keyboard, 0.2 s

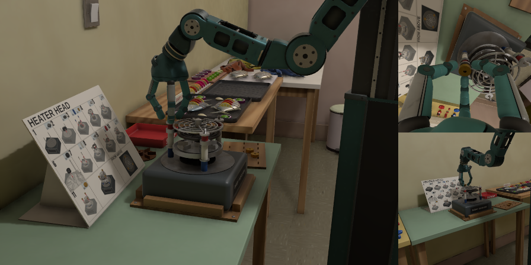R -71 311 1139, 0 100 0, 92 0 -39, 33, tips 0 -25 152, 22 12 153, -21 12 153. Base. Camera 517, 0 30 95, 100 -1 0

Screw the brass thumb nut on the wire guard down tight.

> x1
